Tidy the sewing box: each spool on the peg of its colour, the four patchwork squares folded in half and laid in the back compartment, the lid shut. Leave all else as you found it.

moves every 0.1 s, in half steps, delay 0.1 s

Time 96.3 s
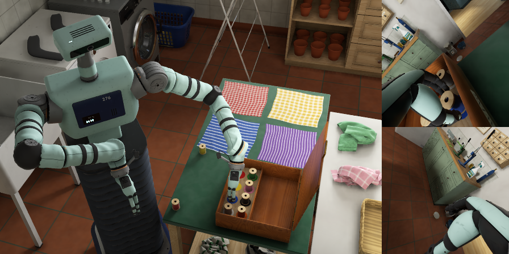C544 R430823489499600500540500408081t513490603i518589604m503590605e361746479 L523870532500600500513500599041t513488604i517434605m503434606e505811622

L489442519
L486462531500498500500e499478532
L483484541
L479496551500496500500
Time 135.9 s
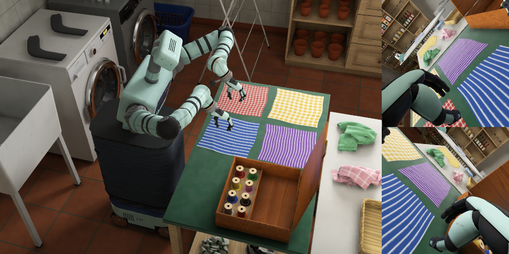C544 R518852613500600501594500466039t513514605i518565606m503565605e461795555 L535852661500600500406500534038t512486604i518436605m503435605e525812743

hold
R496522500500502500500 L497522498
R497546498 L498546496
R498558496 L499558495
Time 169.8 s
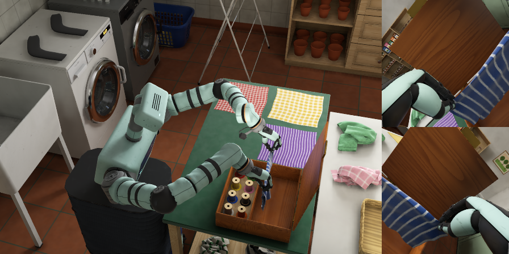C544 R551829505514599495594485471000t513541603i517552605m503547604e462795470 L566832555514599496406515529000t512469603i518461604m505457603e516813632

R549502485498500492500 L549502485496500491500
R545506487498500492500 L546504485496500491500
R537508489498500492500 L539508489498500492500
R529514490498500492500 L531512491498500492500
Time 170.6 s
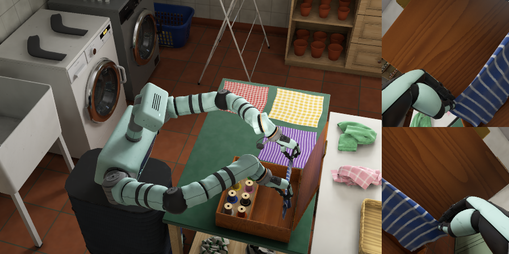C544 R569836500524597492593475471000t513541603i517552605m503547604e470804475 L585839549523597493407524529000t512469603i518461604m505457603e518821623

R509540496 L508540498
R507538497 L507538500
R507536497 L508536498498500499500
R508534498 L508536498
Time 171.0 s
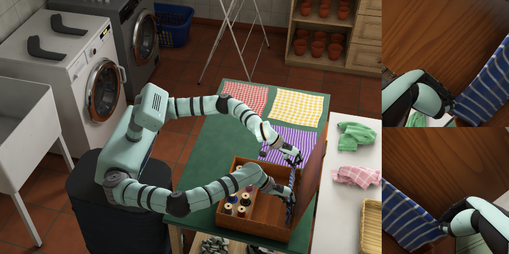C544 R572846499524597492592474471000t513541603i517552605m503547604e472809475 L588849548525597493408526529000t512469603i518461604m505457603e519826623

R508532498 L508532498
R508526498 L508528498
R504514498 L503514499
hold
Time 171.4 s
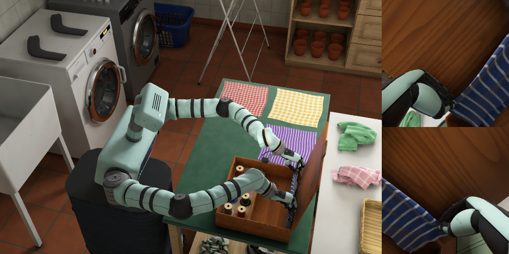C544 R575854498524597492592474471000t513541603i517552605m503547604e474813476 L590857547525597492408526529000t512469603i518461604m505457603e519830621

hold
hold
hold
R497498501
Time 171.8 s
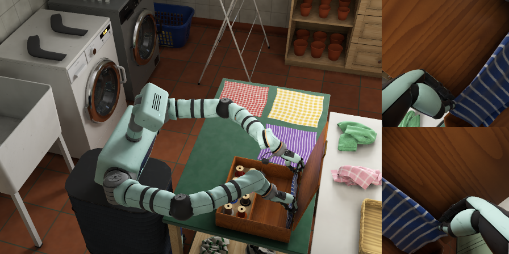C544 R575854498525597492592474472000t513541603i517552605m503547604e474814476 L590857547525597492408526529000t512469603i518461604m505457603e519831621

hold
hold
hold
R495504501 L497504501
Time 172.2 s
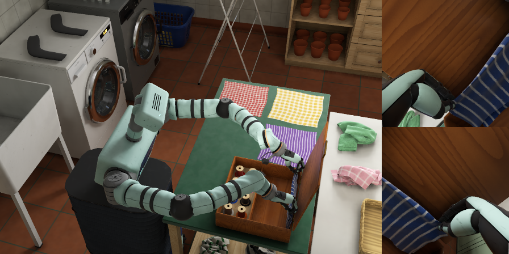C544 R575855498525597492592474472000t513541603i517552605m503547604e474814476 L590858547525597492408526529000t512469603i518461604m505457603e519831621

R495514501501500503500 L495514501502500501500
R495516501 L492518502502500504500
R492516502501500503500 L491516504
R484514504502500504500 L485512505500500504500
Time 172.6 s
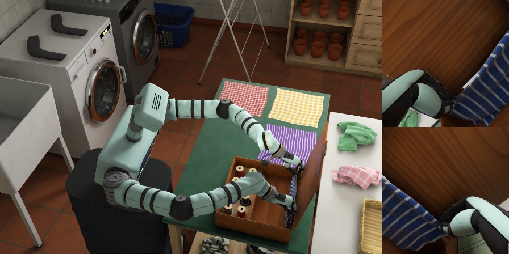C544 R575858498523597492593476471000t513541603i517552605m503547604e475815475 L590861547523597493407524529000t512469603i518461604m505457603e519832621

R478512506501500505500 L480510507501500505500
R477512507501500505500 L477512507501500505500
R478512506503500507500 L479514508501500505500
R478514506503500507500 L478514506503500507500
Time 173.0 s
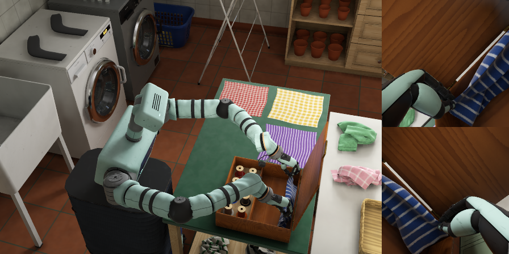C544 R570862500519598494594480471000t513541603i517552605m503547604e474815474 L586865549520598494407520529000t512469603i518461604m505457603e519833624

R477514507500500507500 L478514506503500507500
R477514507500500507500 L477514507502500508500
R477514507503500507500 L476514509502500508500e500500504
R478514506503500507500 L477514507501500505500
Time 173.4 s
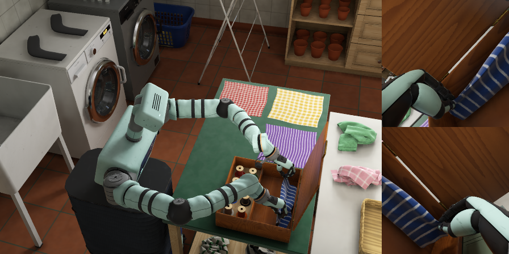C544 R566866501514599495594485471000t513541603i517552605m503547604e473815472 L581869550514599496406515529000t512469603i518461604m505457603e519835626

R477514507501500505500 L477514507501500505500
R477516507503500507500 L477516507502500508500
R477516507502500508500 L477516507502500508500
R477516507502500508500 L478514506503500507500
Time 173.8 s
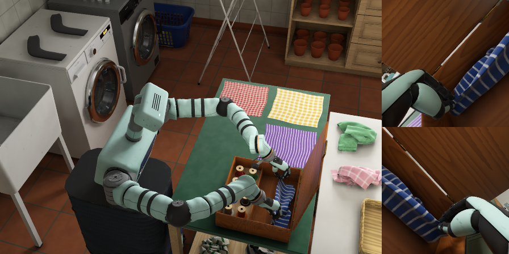C544 R561870502509600497595490471000t513541603i517552605m503547604e472816470 L576873551509600497405510529000t512469603i518461604m505457603e519835629

R478514506501500505500 L480514507503500507500
R478514506501500505500 L479514508503500507500
R478514506502500508500 L477514507500500507500
R480514507502500508500 L478514506500500507500
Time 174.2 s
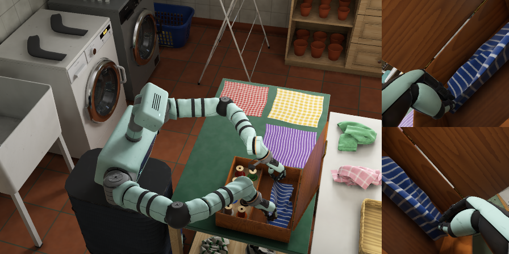C544 R557874504505600498595495471000t513541603i517552605m503547605e471816469 L572877553504600499405505530000t512469603i518461604m505457603e519836630

R481514505501500505500 L483514506503500507500
R481512505502500504500 L483512506
R481510505 L481510505501500503500
R483508506 L483508506
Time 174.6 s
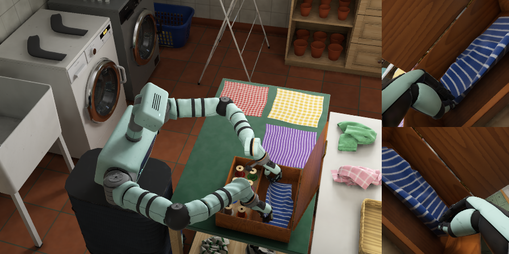C544 R553878505500600500596500470000t513541603i517552605m503547605e470817468 L568881554501600500405501530000t512469603i518461604m505457603e519837632

R483508506499500502500 L483508506
hold
hold
hold
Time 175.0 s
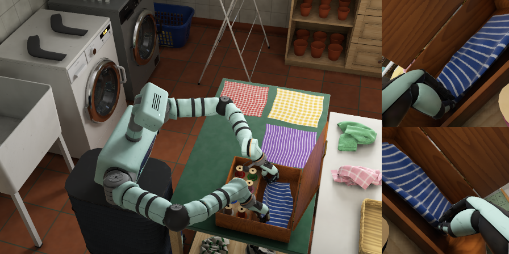C544 R550879506500600499596500470000t513541603i517552605m503547605e470817467 L565882555500600500404500530000t512469603i518461604m505457603e519838634

hold
R497498501t503521488 L496498500t505468483
Rt502513493i500490496m500496498 Lt504476489i497515491m499503498
R495498501t501496499i500497499m500503500 L496498502t502493498i499496500m499495501
Rt500484502i500503501m500508501 Lt501506501i500486501m499489502
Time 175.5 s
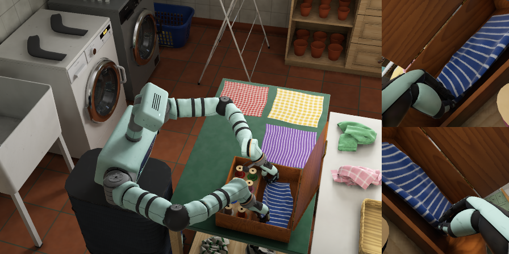C544 R550880506500600500596500470000t513541603i518552605m503547605e470817467 L565882555500600500404500530000t512469603i518460605m505456603e519838634

Rt500482502i500504501m500508501 Lt500509501i500484500m499489502
Ri500505501 Lt500512502i499485500m499491502
Rt500493500i500502500 Lt500506501i500494500m500497501
hold
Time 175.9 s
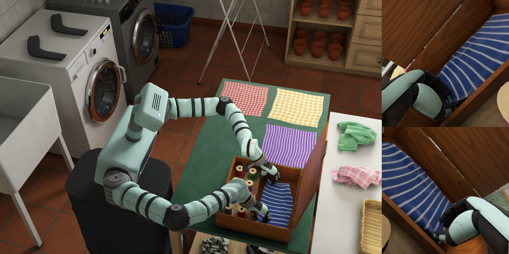C544 R550880506500600500596500470019t513524605i518555605m503555606e470817467 L565883555500600500404500530020t512477604i518444605m503444605e518838634

R497492501 L497492501t500499500i500502500
R497488501 L496488500
R495484501 L495482501
R493480503 L493476503
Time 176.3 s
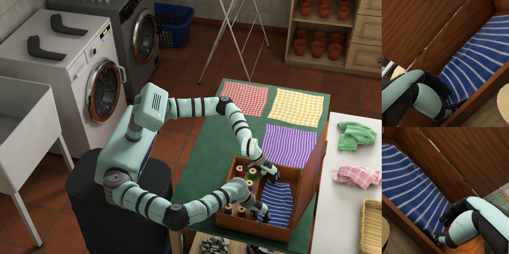C544 R550878506500600500596500470020t513523604i517555605m503556606e470817467 L565881555500600500404500530019t513477604i518445605m504445606e519838634

R493474503 L492470502
R492468502 L492464502
R490462501 L492458502
R490456501 L490450501
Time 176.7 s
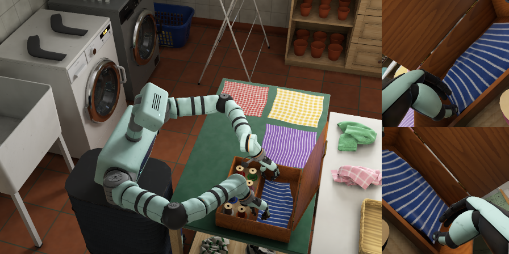C544 R548873506500600500596500471020t513523604i517555605m503556606e469814467 L564875555500600500404500530019t513476604i518445605m504445606e519835635

R489450503 L489444503
R488444505 L488438505
R484442507 L483434506
R483446506 L480438507
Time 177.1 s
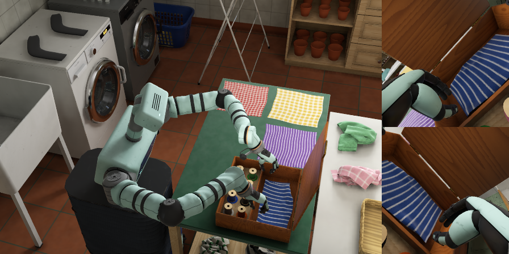C544 R546862507500600500596500470020t513523604i517555605m503556606e466808467 L562863556500600500404500530019t513476604i518445605m504445606e518828635

R486464503 L488460505
hold
hold
hold
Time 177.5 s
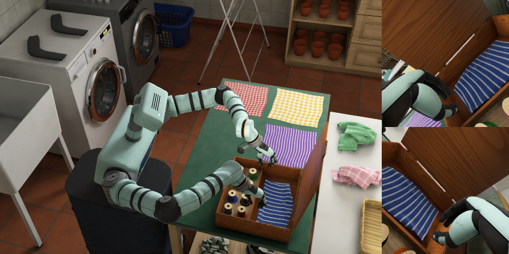C544 R544856508500600500596500470020t513523604i517555605m503556606e464804466 L560856557500600500404500530019t513476604i518445605m504445606e518824636

L515510495
L529522490
L535532488
L535538488
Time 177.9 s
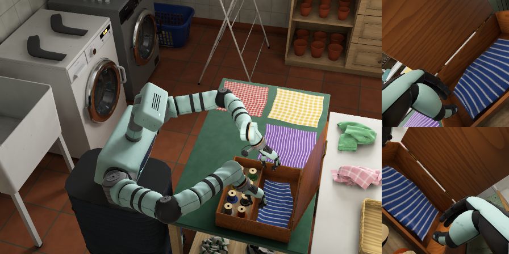C544 R544856508500600500596500470020t513523604i517555605m503556606e464804466 L564860555500600500404500530019t513476604i518445605m504445606e518826634

L529544490
L523546493
L516548496
L511550497
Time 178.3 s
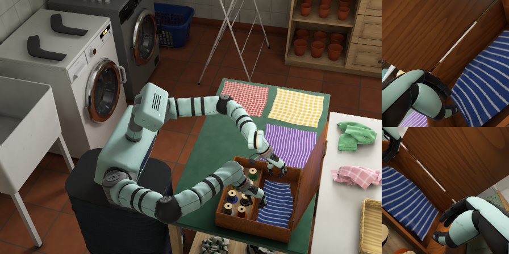C544 R544856507500600500596500470020t513523604i517555605m503556606e464804466 L571870553500600500404499530019t513476604i518445605m504445606e519832629

L505548499
L503544499
L500534500
L497524501e500510496
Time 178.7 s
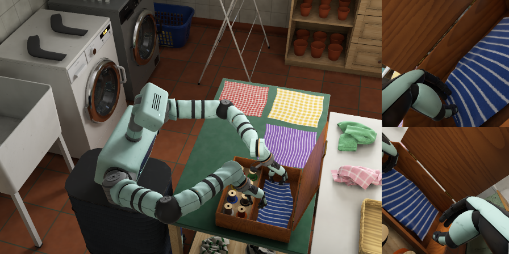C544 R544856507500600500596500470020t513523604i517555605m503556606e464804466 L573881552500600500405500530019t513476604i518445605m504445606e519839628

L495514501
L495508501
L492504502
L485502505
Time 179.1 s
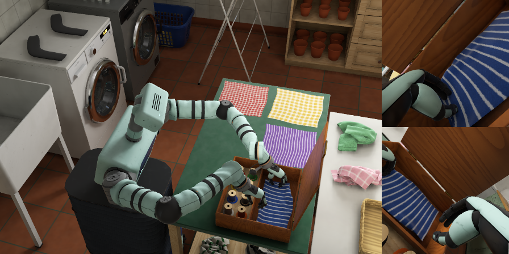C544 R544856507500600500596500470020t513523604i517555605m503556606e464804466 L572885552500600500404500530018t512476604i518445605m504445605e519840629

L485502505
L485502505m499500500
L484502504t500502500
L483502506t500502501
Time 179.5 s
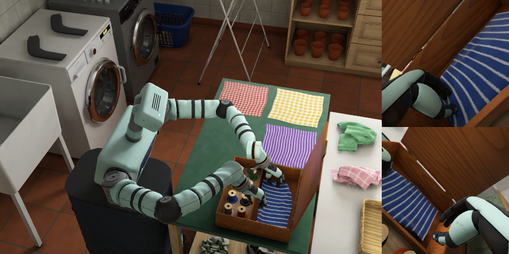C544 R544856507500600500596500470020t513523604i517555605m503556606e464805466 L570885553501600500404501530017t513475604i518445605m503445605e519840630

L484502507t500503501
L485502505
hold
L495502501t500504501
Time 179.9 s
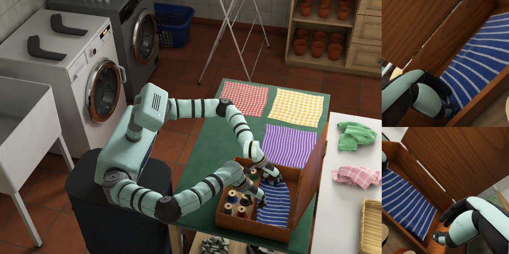C544 R544856508500600500596500470020t513523604i517555605m503556606e464805466 L567885554501600500404501530017t513475604i517445605m503445605e519840632

Li501500501
Lm501500501
Lt500504501
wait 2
L495496501t500503500i500499500m500499500
L495486501
L496470502
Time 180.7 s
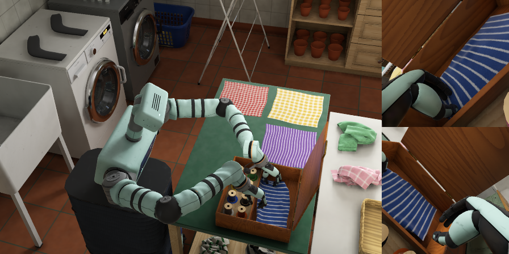C544 R544856508500600500596500470020t513523604i517555605m503556606e464805466 L567884554500600500404500530019t513477605i518445606m504445606e519839633

L495456501t500499500
L489442503t500498500
L485432505
L481426505t500498500
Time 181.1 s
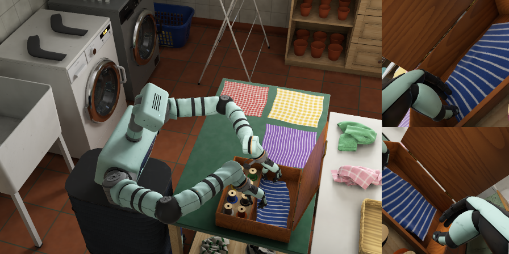C544 R544856508500600500596500470020t513523604i517555605m503556606e464804466 L566876555500600500404500530021t513478605i518444606m504444606e519835633

L477424507
L474428508
L477440507
L486466503
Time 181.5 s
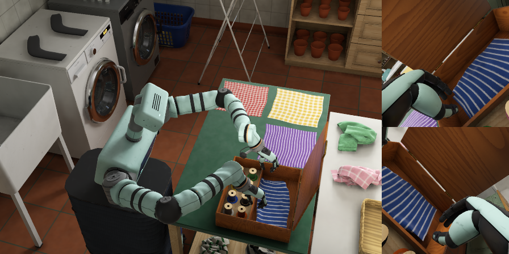C544 R544856507500600500596500470020t513523604i517555605m503556606e464804466 L561860556500600500404500530019t513477605i518444606m504444606e518826635

L495488501
hold
hold
L514502492500510500500
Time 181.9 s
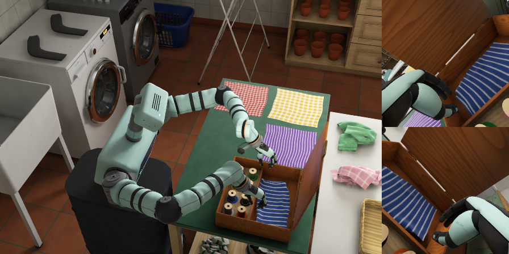C544 R544856507500600500596500470020t513523604i517555605m503556606e464805466 L560856556500600500404500530019t513476605i518444606m504444606e518824636

L530506485501518503500
L539508481501522503500
L543508479500524500500
L541510478500526500500
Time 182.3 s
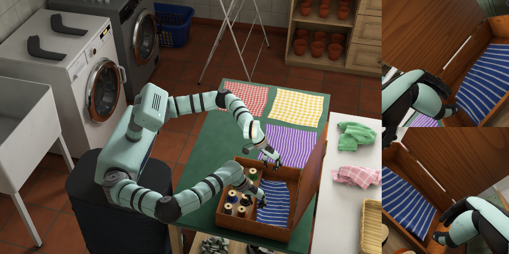C544 R544856508500600500596500470020t513523604i517555605m503556606e464804466 L566858554498600501408498540019t513476605i518444606m504444606e519827632

L541510478502524501500
L538508479500522500500
L532506482500520500500
L517502491500512500500
